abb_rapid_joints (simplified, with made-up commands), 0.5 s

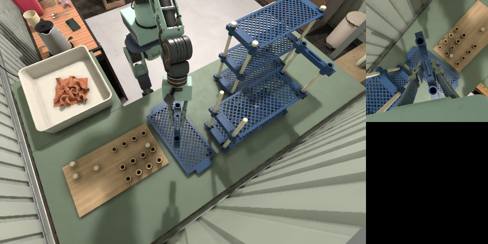R joints 20 32 7 88 -15 42 28, 633 -191 1098, 29 -19 -94, -55 -84 0, 22. Torso joints 444. Base. Camera 887 -336 1738, -34 23 -91, 53 84 1
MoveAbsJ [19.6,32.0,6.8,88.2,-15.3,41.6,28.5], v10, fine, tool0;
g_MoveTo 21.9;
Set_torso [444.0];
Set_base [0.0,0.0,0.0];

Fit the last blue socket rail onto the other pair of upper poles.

MoveAbsJ [20.0,31.5,16.5,75.9,-12.4,53.9,9.1], v300, fine, tool0;
g_MoveTo 1.1;
